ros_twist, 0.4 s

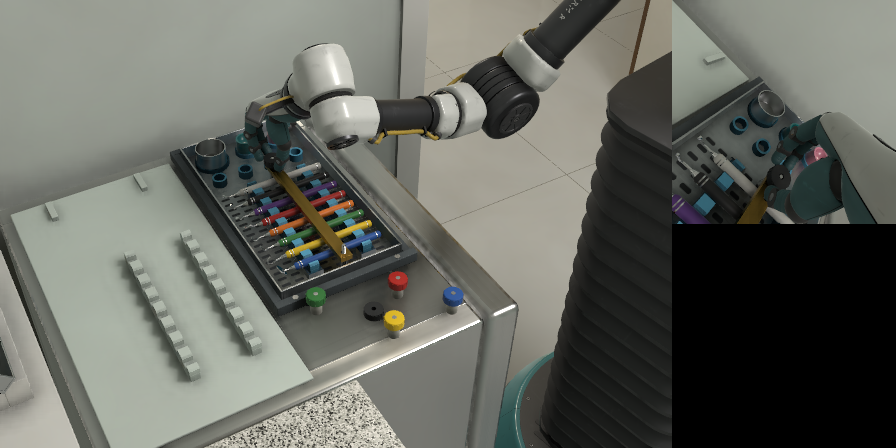R 507 -459 53, 0 -3 -100, 4 -100 3, 23, tips 16 27 125, 24 65 126, 7 67 125, -10 43 56, -22 42 51. Base. Camera 1115 471 901, -46 -59 -67, -78 63 -1

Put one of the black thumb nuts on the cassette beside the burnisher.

twist: {linear: {x: -0.001, y: 0.001, z: 0.000}, angular: {x: 0.00, y: 0.00, z: 2.05}}
gripper: {position: 0.025}
thumb: {thumb_x: 0.000, thumb_y: 0.000, thumb_z: 0.000}
index: {index_x: 0.000, index_y: 0.000, index_z: 0.000}
middle: {middle_x: -0.001, middle_y: -0.003, middle_z: 0.000}
ring: {ring_x: 0.000, ring_y: 0.000, ring_z: 0.000}
little: {little_x: 0.000, little_y: 0.000, little_z: 0.000}
cmd_vel: {linear: {x: 0.000, y: 0.000}, angular: {z: 0.000}}
